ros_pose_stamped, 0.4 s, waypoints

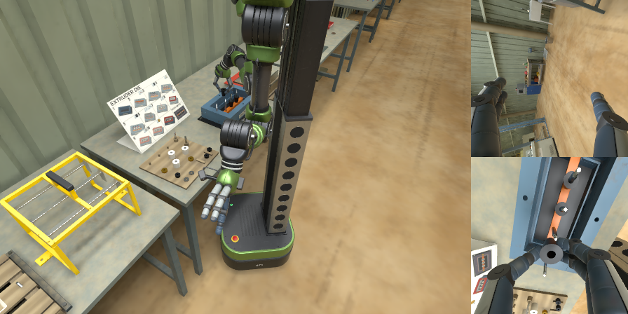R 175 -386 1019, 0 0 -100, -96 29 0, 19, tips 0 -18 145, 12 19 146, -12 18 146. L 260 665 1246, 36 87 -34, -13 -32 -94, 126, tips 0 75 145, 12 -74 147, -12 -74 147. Base. Camera 252 1067 1846, -8 -73 -68, -100 10 1
right_pose: {position: {x: 0.1749, y: -0.3863, z: 1.0189}, orientation: {x: -0.596, y: 0.803, z: -0.001, w: 0.002}}
right_gripper: {position: 0.0189}
right_thumb: {thumb_x: 0.0000, thumb_y: -0.0178, thumb_z: 0.1447}
right_index: {index_x: 0.0115, index_y: 0.0187, index_z: 0.1464}
right_middle: {middle_x: -0.0115, middle_y: 0.0177, middle_z: 0.1457}
left_pose: {position: {x: 0.2597, y: 0.6645, z: 1.2458}, orientation: {x: -0.804, y: 0.157, z: -0.112, w: 0.563}}
left_gripper: {position: 0.1261}
left_thumb: {thumb_x: 0.0000, thumb_y: 0.0752, thumb_z: 0.1454}
left_index: {index_x: 0.0115, index_y: -0.0741, index_z: 0.1465}
left_middle: {middle_x: -0.0115, middle_y: -0.0741, middle_z: 0.1465}
base: {forward: 0.0000, left: 0.0000, turn_left: 0.000}

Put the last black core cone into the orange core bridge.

right_pose: {position: {x: 0.1649, y: -0.3815, z: 1.0129}, orientation: {x: -0.585, y: 0.811, z: 0.002, w: -0.002}}
right_gripper: {position: 0.0043}
right_thumb: {thumb_x: 0.0000, thumb_y: -0.0073, thumb_z: 0.1411}
right_index: {index_x: 0.0115, index_y: 0.0088, index_z: 0.1434}
right_middle: {middle_x: -0.0115, middle_y: 0.0099, middle_z: 0.1438}
left_pose: {position: {x: 0.2601, y: 0.6639, z: 1.2460}, orientation: {x: -0.803, y: 0.158, z: -0.112, w: 0.564}}
base: {forward: 0.0001, left: -0.0001, turn_left: 0.000}
